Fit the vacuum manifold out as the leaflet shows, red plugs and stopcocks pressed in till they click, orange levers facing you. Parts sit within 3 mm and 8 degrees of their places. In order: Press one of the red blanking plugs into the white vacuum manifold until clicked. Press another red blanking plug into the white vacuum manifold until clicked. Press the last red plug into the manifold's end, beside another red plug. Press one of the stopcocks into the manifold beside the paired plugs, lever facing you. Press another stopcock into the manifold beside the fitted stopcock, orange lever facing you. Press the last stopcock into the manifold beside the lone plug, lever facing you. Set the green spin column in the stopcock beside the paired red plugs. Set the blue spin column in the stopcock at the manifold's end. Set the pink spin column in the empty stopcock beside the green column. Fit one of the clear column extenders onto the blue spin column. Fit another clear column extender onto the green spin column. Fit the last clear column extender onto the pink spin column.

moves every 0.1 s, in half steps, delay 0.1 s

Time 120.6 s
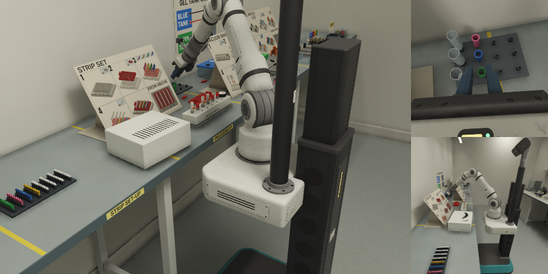C525 R459630692449576540562500579022e517535594

R500500500
hold
R500500500500500500506
R495508506
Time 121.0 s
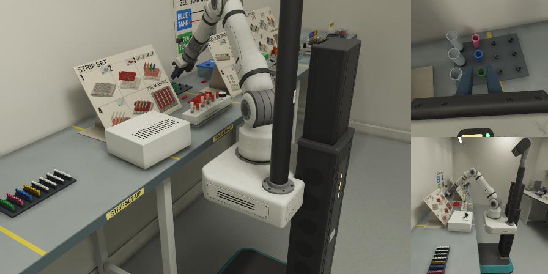C525 R459630692448575541562500579022e517535594

R489518512
R489532512
R495540506
R499538501
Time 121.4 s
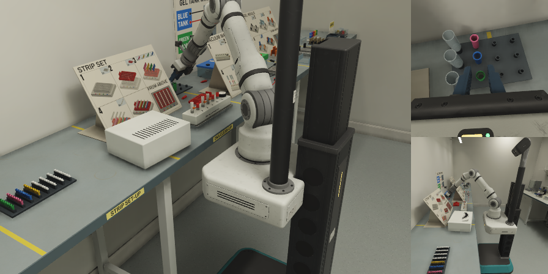C525 R457635694448575541562500579028e516538597

R500528500
R500514500
hold
hold
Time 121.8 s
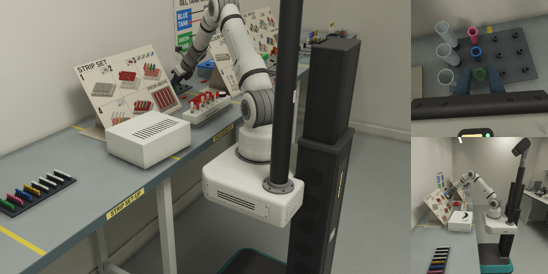C525 R457640694448575541562500579028e515541599

R501500499500500500488
hold
hold
hold
R500496500
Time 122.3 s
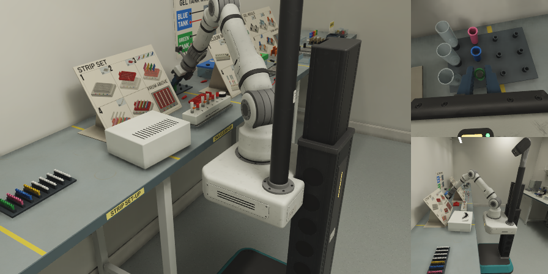C525 R457640694448575541562500579019e515541599

R500482500
R503464500501500499497
R515452492506510497500
R530450479511520494500
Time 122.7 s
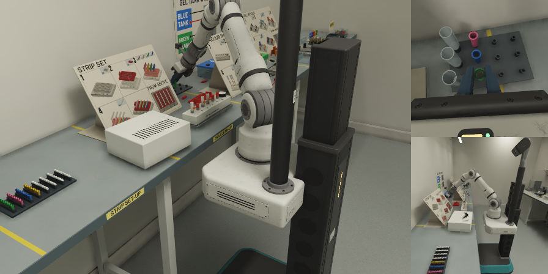C525 R458635694449575542562499578019e515539598

R547448451511520494500
R562450422505514494500
R565458397494498497500
R562466383487484502500
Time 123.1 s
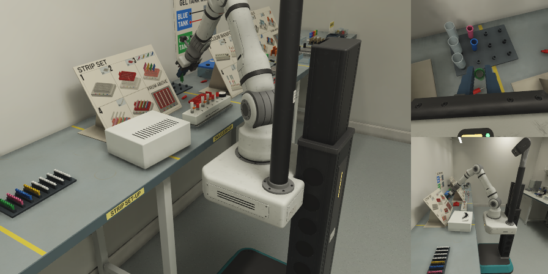C525 R468624681458575551571492570019e520526584

R565474380486478504500
R566478379489478503500
R566482379494478503500
R566482382497478503500
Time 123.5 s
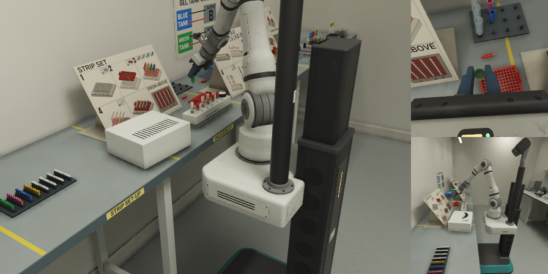C525 R482618656449577539560499580019e530515566

R566482382499476501500
R565482381499476501500
R559484389499480501500
R553486405500482503500
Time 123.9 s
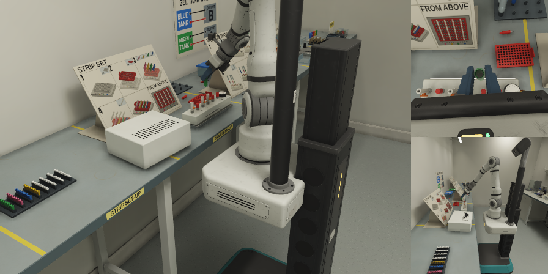C525 R497615631443576530547500588019e539508547

R539490430500486503500
R525494455499492501500
R512498478
R504500493500498500500
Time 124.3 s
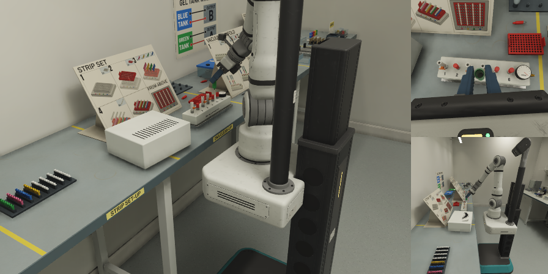C525 R504613618440575526540500592019e541507533

hold
hold
R488502511
R474506520
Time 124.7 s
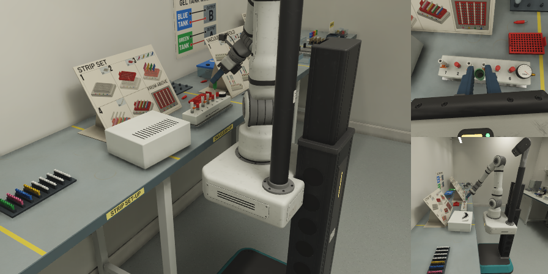C525 R504613618439575526539500592019e541507532

R473508521
R478506518
R484508512
R486510509
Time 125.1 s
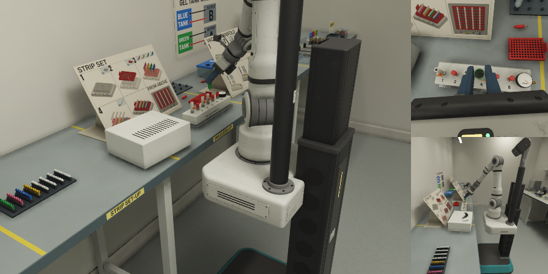C525 R499614622439575526539500592019e541507538

R492510506
R497512503
R499512501
R499512501
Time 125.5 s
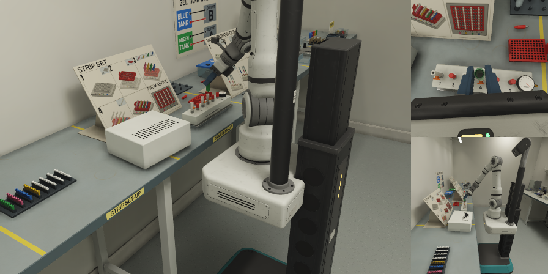C525 R497617623439575526539500592019e540508541

R499512499
R501512499
R500512500
R500510500
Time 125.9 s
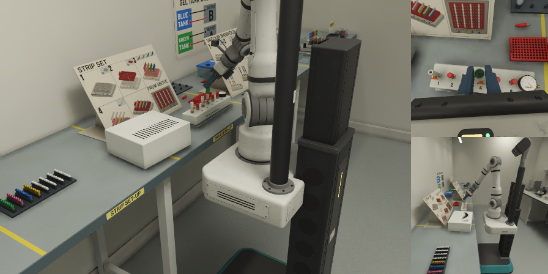C525 R497619623439575526539500592019e540508544

hold
hold
hold
R499500501500500500500
hold
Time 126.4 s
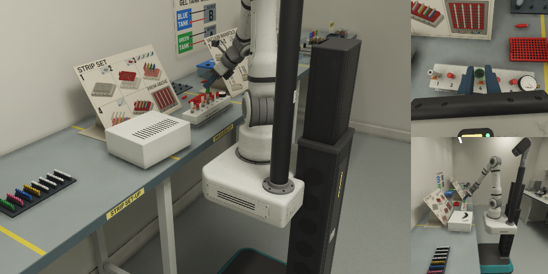C525 R497619623439575526539500592019e540508544

hold
hold
R500500500500500500509
hold
hold
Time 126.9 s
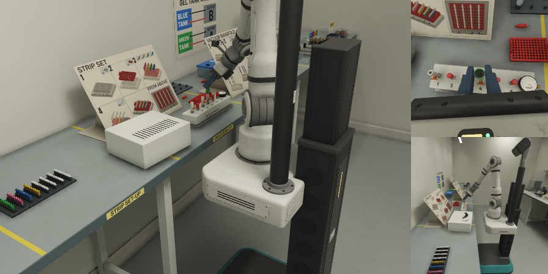C525 R497619623439575526539500592019e540508544

hold
hold
hold
R503486500499500499500
R501474501
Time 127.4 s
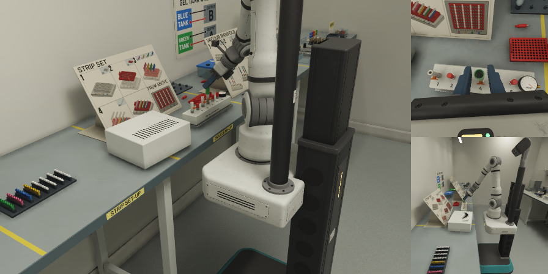C525 R497619623439575526539500592028e540508544

R495472509499500499500
R486480522499502499500
R469492550499504499500
R453504576499506499500
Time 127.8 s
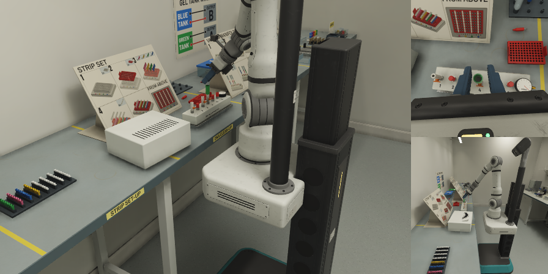C525 R496614625440576526540501592028e540508541

R437516600499510499500
R429518611500512500500
R425518616501512499500
R425518619503514500500
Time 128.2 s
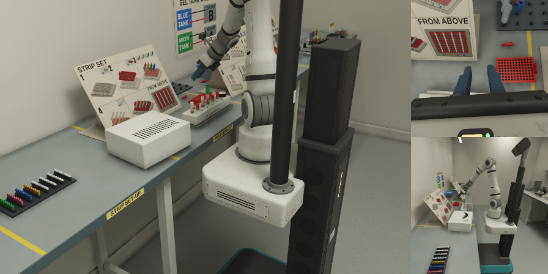C525 R483617645442576529546501589028e534512559

R425518619501514501500
R425518619503514503500
R425520619504514504500
R427520617504512504500
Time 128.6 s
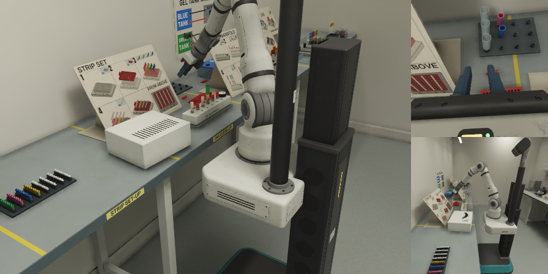C525 R467621670445576534554501584028e524521578

R436524610
R451530596501500501500
R470532570500494500500
R485526543500492497500
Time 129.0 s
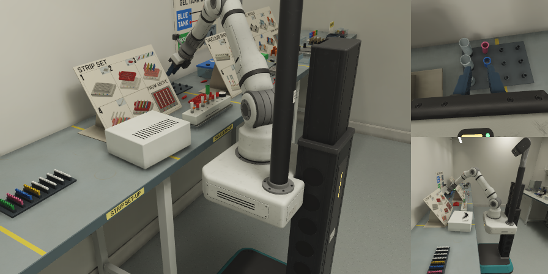C525 R453626692445575538557501582028e516536595

R495514520
hold
hold
hold
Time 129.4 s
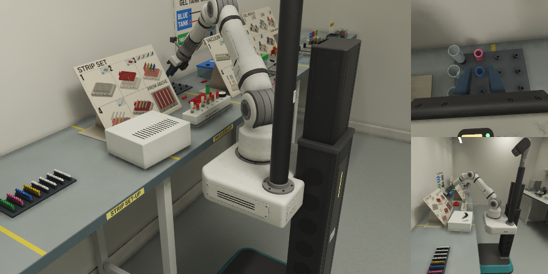C525 R451630698445576535554500584028e514542600

R493508505
R485518508
R485532508
R490538505
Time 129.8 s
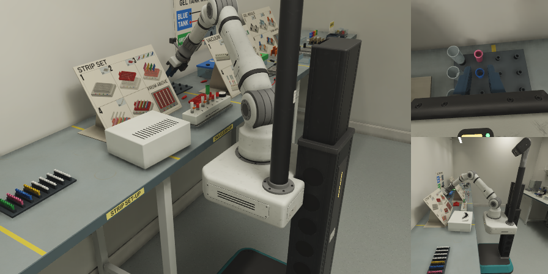C525 R449632699445575535554500584028e513544601

R496536502
R499528499
hold
R500504500
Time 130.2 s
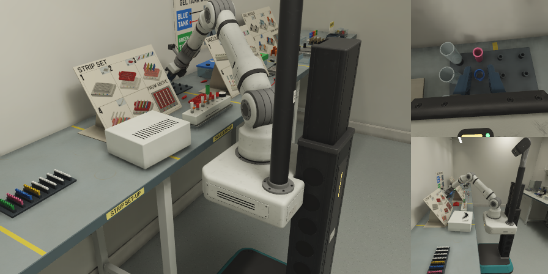C525 R448639699445575536554500584028e511548604

hold
hold
R500498500500500500488
hold
hold
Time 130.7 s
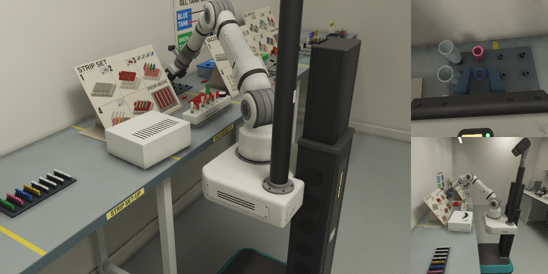C525 R448640699445575536554500584028e511548604

hold
R501496499
R501482499
R503466500
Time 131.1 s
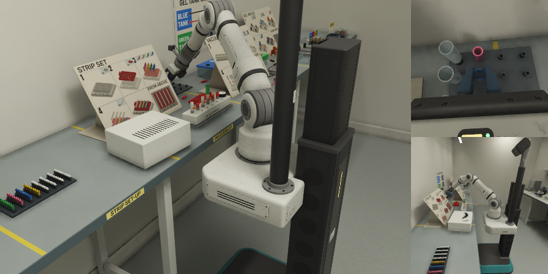C525 R448639699445575536554500584019e511548604

R512454492504504498500
R526452480507508495500
R544446451511508491500
R558448423509502490500
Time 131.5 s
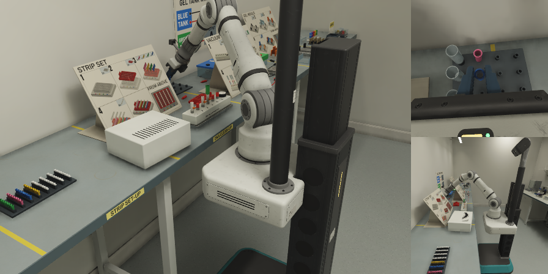C525 R451631697447575539557497582019e513541599

R557458392500490494500
R547472373491476498500
R541480365487466502500
R542480360486460504500
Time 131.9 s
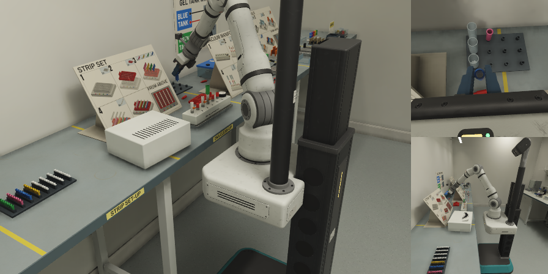C525 R462622677448577537551493586019e521525582

R547482362490460505500
R551484366494462503500
R550484364497462503500
R548482363497460503500
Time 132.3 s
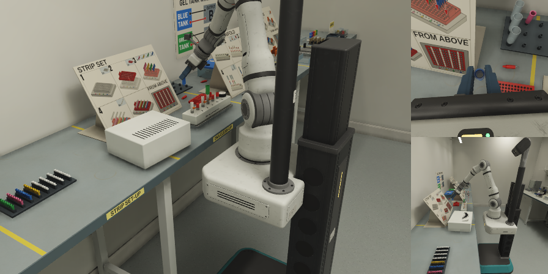C525 R472618648439577518526499596019e530515567

R548484363497460503500
R548484366497460503500
R546486374497462503500
R541488389499468501500
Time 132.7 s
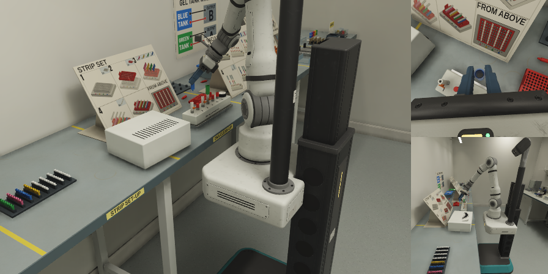C525 R482615619435576500499499600019e536509550

R531490418499476501500
R520494445497482500500
R510498474
hold
